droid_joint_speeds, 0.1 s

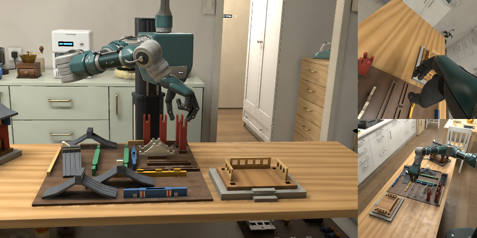R joints 76 62 -66 96 101 -70 -28, 545 -219 173, 0 0 -100, 52 86 0, 36, tips 14 21 125, 24 72 126, 7 72 125, -10 40 66, -22 39 59. Torso joints 637. Base. Camera 1579 -858 480, -83 51 -25, 52 86 3

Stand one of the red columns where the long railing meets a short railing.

[-0.01, 0.03, 0.01, 0.02, 0.02, 0.01, -0.02, 0.63, 0.000, 0.000, 0.000, 0.000, 0.000, 0.000, 0.000, 0.000, 0.000, 0.000, 0.000, 0.000, 0.000, 0.000, 0.000, 0.000, 0.014, 0.014, 0.03]
